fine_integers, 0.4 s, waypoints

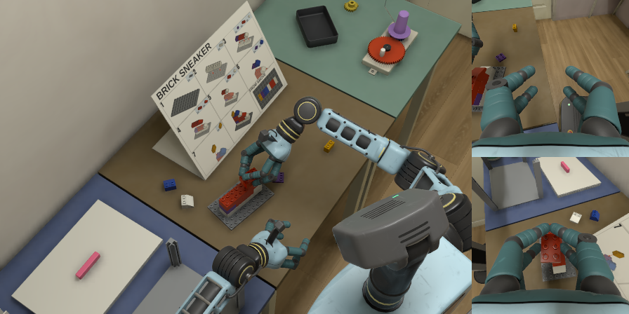R 532 -113 140, 7 81 -58, 100 -8 0, 0, tips 19 -7 130, 19 6 130, -19 22 131, -19 -22 131. L 326 -70 150, 4 -82 -57, -100 -5 0, 44, tips 19 30 131, 19 -30 131, -19 -29 131, -19 30 131. Base. Camera -96 421 1446, 44 -35 -83, -64 -77 -2
53250,-11344,13960,-17289,-15881,-8868,0,1859,-730,13034,1857,631,13028,-1857,2224,13130,-1857,-2175,13118,32627,-6959,14987,16902,-16127,8838,4372,1858,2983,13144,1857,-3010,13126,-1857,-2942,13126,-1857,2979,13096,0,0,0

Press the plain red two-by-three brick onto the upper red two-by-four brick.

54387,-5603,12406,-16122,-16850,-8266,0,1859,-567,12923,1857,398,12940,-1857,1640,12998,-1857,-1606,12941,32637,-6888,14991,16893,-16126,8838,4405,1858,2955,13161,1857,-3078,13090,-1857,-2944,13089,-1857,2948,13067,8,-23,0
